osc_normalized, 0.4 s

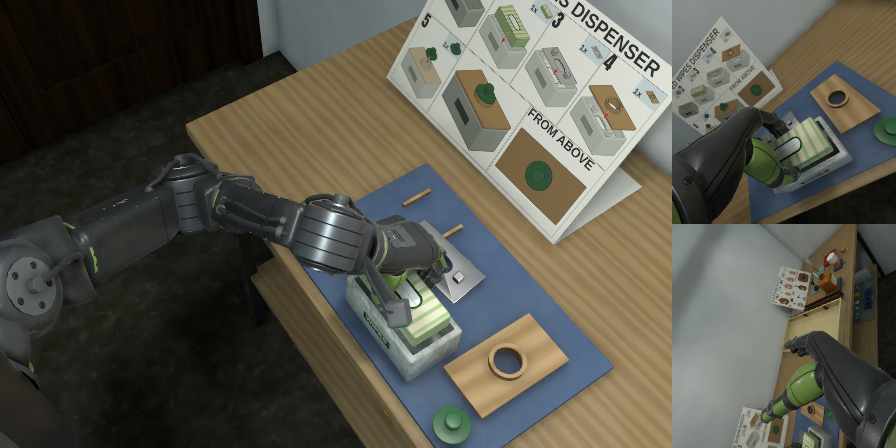R 456 1 1228, 55 83 -4, 78 -53 -34, 96, tips 15 -12 123, 21 106 124, 4 106 125, -13 107 122, -28 104 102. L 449 365 895, 0 1 -100, -80 -59 0, 52, tips 15 -12 124, 24 -80 125, 7 -80 125, -10 -43 56, -22 -41 51. Base. Camera 391 -97 1741, -4 55 -83, 100 6 0

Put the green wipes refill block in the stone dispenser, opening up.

[0.000, 0.000, 0.000, 0.000, 0.000, 0.000, -1.00, 0.000, 0.000, 0.000, 0.000, 0.000, 0.000, 0.000, 0.000, 0.000, 0.000, 0.000, 0.000, 0.000, 0.000, 0.000, 0.005, 0.000, -0.027, -0.001, -0.001, 0.008, 0.22, 0.000, 0.000, 0.000, 0.000, 0.000, 0.000, 0.000, 0.000, 0.000, 0.000, 0.000, 0.000, 0.000, 0.000, 0.000, 0.000, 0.000, 0.000]
